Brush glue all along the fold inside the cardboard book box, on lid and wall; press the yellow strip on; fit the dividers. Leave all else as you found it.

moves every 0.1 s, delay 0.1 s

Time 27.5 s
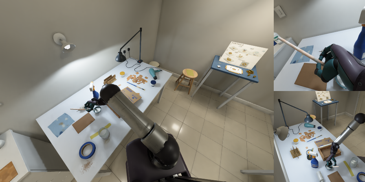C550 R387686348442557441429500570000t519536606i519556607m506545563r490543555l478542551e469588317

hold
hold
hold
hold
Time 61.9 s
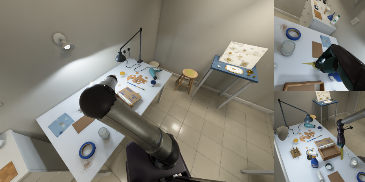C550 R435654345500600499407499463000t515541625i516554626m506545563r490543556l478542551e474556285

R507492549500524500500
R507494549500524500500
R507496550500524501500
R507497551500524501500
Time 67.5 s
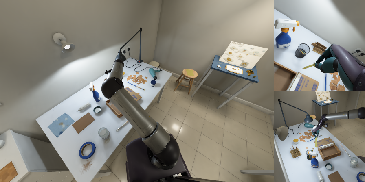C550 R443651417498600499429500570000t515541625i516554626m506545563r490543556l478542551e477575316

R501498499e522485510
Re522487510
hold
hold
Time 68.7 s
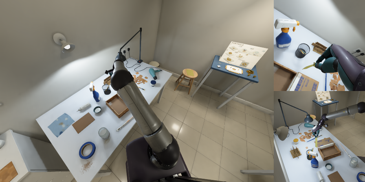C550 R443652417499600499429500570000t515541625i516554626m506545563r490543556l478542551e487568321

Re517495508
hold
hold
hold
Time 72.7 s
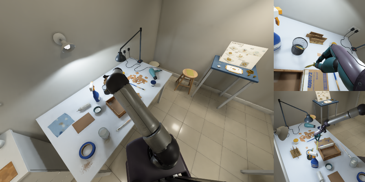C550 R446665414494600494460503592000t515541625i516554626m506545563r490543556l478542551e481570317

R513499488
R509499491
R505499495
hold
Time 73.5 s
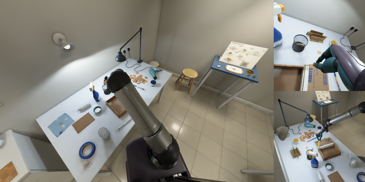C550 R449665411494600494460503592000t515541625i516554626m506545563r490543556l478542551e483567316

R487499506
R487499506
R491499504
R497499501
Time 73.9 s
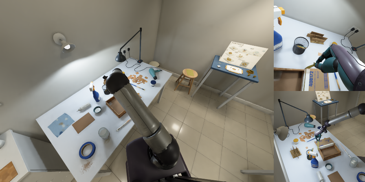C550 R444666413494600494460503592000t515541625i516554626m506545563r490543556l478542551e481570317

R504499497
R509499492
R512499489
R512499489
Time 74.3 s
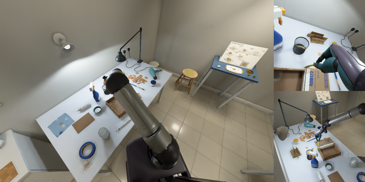C550 R446666411494600495460503592000t515541625i516554626m506545563r490543556l478542551e481568316

R509499492
hold
hold
hold
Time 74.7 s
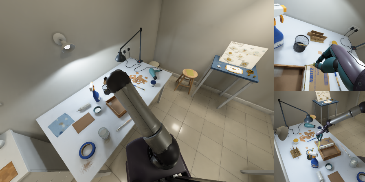C550 R448666409494600495460503592000t515541625i516554626m506545563r490543556l478542551e483567315

hold
R509499492500497501500
R517500485500494501500
R523499480500490501500
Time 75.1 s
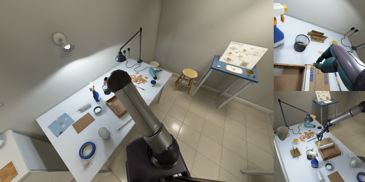C550 R450666407494600494457503590000t515541625i516554626m506545563r490543556l478542551e486564316

R525500479500488501500
R525502479501486501500
R524505480501485501500e545486513
R523509481501485501500e545491516
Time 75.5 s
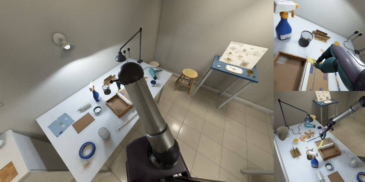C550 R458667400494600494444501583000t515541625i516554626m506545563r490543556l478542551e499557319

R521511483501486501500e541496516
R514509487500490501500e528499511
hold
hold
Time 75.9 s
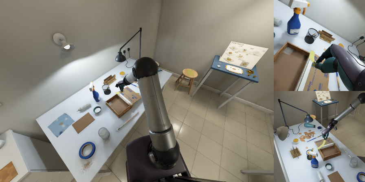C550 R463670396494600494434500575000t515540625i516553626m506545563r490543556l478542551e510556323

hold
hold
hold
hold
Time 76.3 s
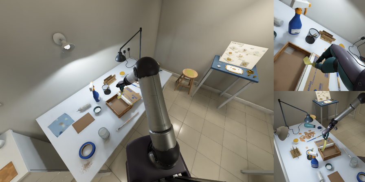C550 R463670396494600494433501575000t515540625i516553626m506545563r490543556l478542551e510556323

hold
hold
hold
hold
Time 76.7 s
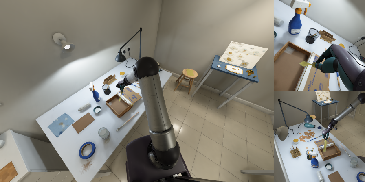C550 R463670396494600494433501575000t515540625i516553626m506545563r490543556l478542551e510556323

hold
R499485502500502500500
R496470504500505500500
R493458507500506500500
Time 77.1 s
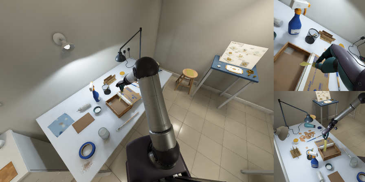C550 R462666397494600494435501576000t515540625i516553626m506545563r490543556l478542551e508554320

R491456508500507499500
R487459514500509499500
R481466519499511499500
R475477524499512499500
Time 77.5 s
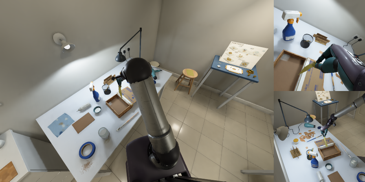C550 R458652401494600494443501582000t515540625i516553626m506545563r490543556l478542551e499552312

R472488527499512499500
R471497528500512499500
R472502527500510500500e460534505
R475508523500508500500e464536506
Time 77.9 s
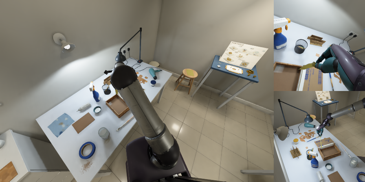C550 R449650410494600493454503589000t515540625i516553626m506545563r490543556l478542551e489558312

R480515518500505500500
R488522511501503500500
R495528506501502500500
R499531502
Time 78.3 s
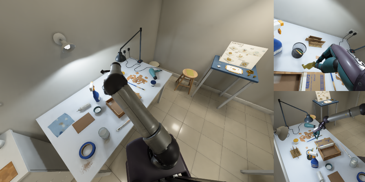C550 R442657416494600494460503591000t514540625i516553626m506545563r490543556l478542551e479571315

R502531499
R506525494
R510518491
R509509491
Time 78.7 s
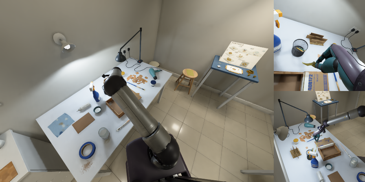C550 R443666415494600494460503592000t514540625i516553626m506545563r490543556l478542551e478574317

hold
R506500495
R509500492
R511499489
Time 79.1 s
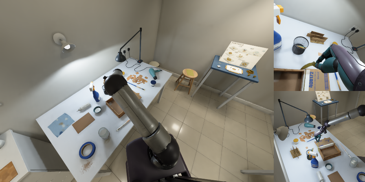C550 R445668413494600494460503592000t514540625i516553626m506545563r490543556l478542551e479572317

R512499488
R509499491
hold
R502499498
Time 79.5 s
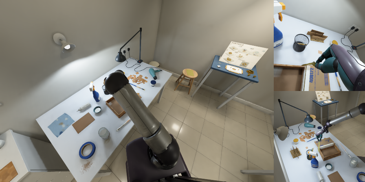C550 R448668410494600494460503592000t514540625i516553626m506545563r490543556l478542551e481569315

hold
hold
hold
hold
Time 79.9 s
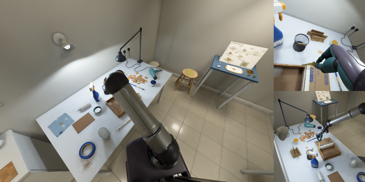C550 R449668410494600494460503592000t514540625i516553626m506545563r490543556l478542551e481569315

hold
hold
hold
hold
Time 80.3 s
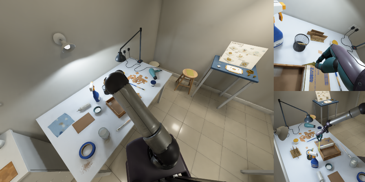C550 R449668410494600494460503592000t514540625i516553626m506545563r490543556l478542551e481569315

hold
hold
hold
hold
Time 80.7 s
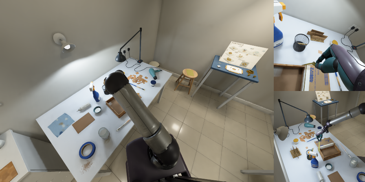C550 R449668410494600494460503592000t514540625i516553626m506545563r490543556l478542551e481569315

hold
hold
hold
hold
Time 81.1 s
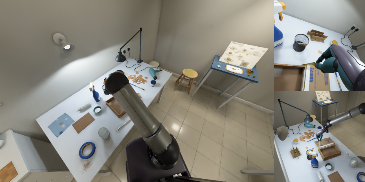C550 R449668410494600494460503592000t514540625i516553626m506545563r490543556l478542551e481569315

hold
hold
hold
R497499504
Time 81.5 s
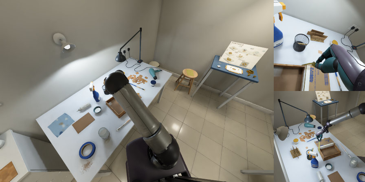C550 R449668410494600494460503592000t514540625i516553626m506545563r490543556l478542551e481569315

R492499508501500499500
R489499512502500498500
R488499511
R492499508502500499500
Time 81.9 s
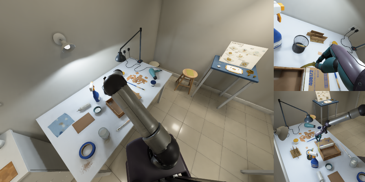C550 R445668413496600496460502592000t514540625i516553626m506545563r490543556l478542551e478573316

hold
hold
hold
hold
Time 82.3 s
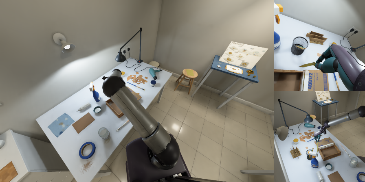C550 R444668415496600497460502592000t514540625i516553626m506545563r490543556l478542551e477574316

hold
hold
hold
hold
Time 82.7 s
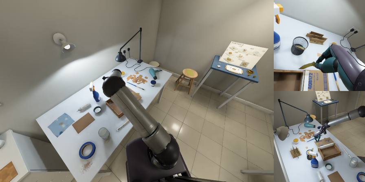C550 R444668415496600497460502592000t514540625i516553626m506545563r490543556l478542551e477574316

hold
hold
hold
hold
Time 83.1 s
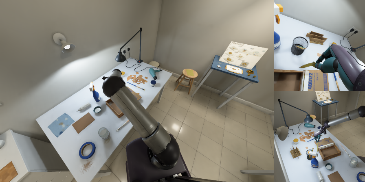C550 R444668415496600497460502592000t514540625i516553626m506545563r490543556l478542551e477574316

hold
hold
hold
hold
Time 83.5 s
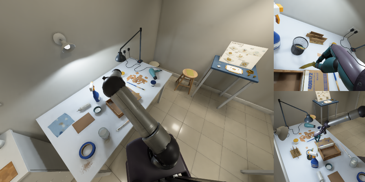C550 R444668415496600497460502592000t514540625i516553626m506545563r490543556l478542551e477574316

R501499499502502498500
R501499499504503496500
R500499498505504495500
R500499498506505494500
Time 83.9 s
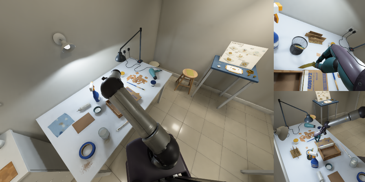C550 R444668415499600499462500592000t514540625i516553626m506545563r490543556l478542551e475575314

R500499498506505494500
R500499498506505495500
R500499498504503496500
R501499498e490508492
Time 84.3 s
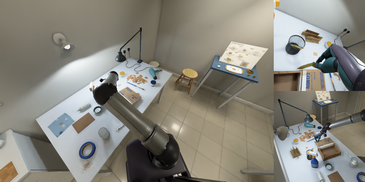C550 R444668414506600506468496595000t514540625i516553626m506545563r490543556l478542551e467578308

R504499496e495503495
R507499493e497499494
R509499491e498496493
R510499491e499495493
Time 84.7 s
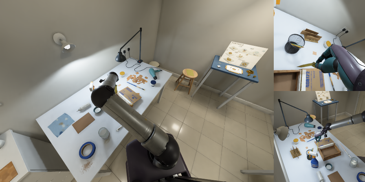C550 R446668413507600507468496595000t514540625i516553626m506545563r490543556l478542551e466578305

R510498491e500494494
R510499491
R508499493
hold
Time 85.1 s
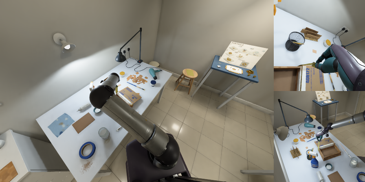C550 R448668410507600507468496595000t514540625i516553626m506545563r490543556l478542551e466576304

hold
hold
R498499504
R496499508
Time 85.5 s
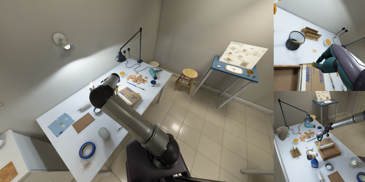C550 R449668410507600507468496595000t514540625i516553626m506545563r490543556l478542551e467575304

R494499511
R494499510
R499499503
R505499496
